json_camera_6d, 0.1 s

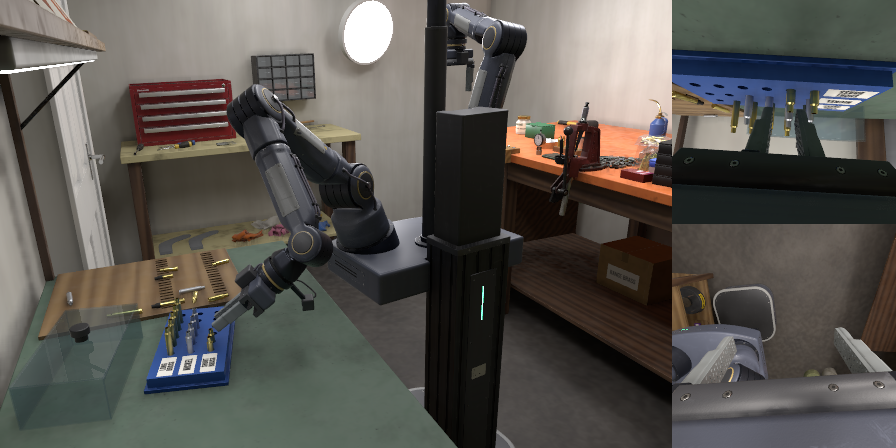R 383 -438 1718, 4 95 31, 87 -18 45, 110. L -217 181 1005, -77 63 14, 7 30 -95, 24. Base. Camera 547, -4 -95 -31
{"right": {"position": [0.383, -0.438, 1.718], "rotation": [-0.483, -0.257, 0.837, 0.875, -0.183, 0.448], "gripper": 0.110}, "left": {"position": [-0.217, 0.181, 1.005], "rotation": [0.637, 0.719, 0.279, 0.073, 0.304, -0.950], "gripper": 0.024}, "base": [0.000, 0.000, 0.000]}

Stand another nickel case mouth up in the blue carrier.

{"right": {"position": [0.383, -0.438, 1.719], "rotation": [-0.483, -0.257, 0.837, 0.875, -0.182, 0.449], "gripper": 0.110}, "left": {"position": [-0.214, 0.149, 1.020], "rotation": [0.714, 0.690, 0.119, -0.145, 0.311, -0.939], "gripper": 0.024}, "base": [0.000, 0.000, 0.000]}
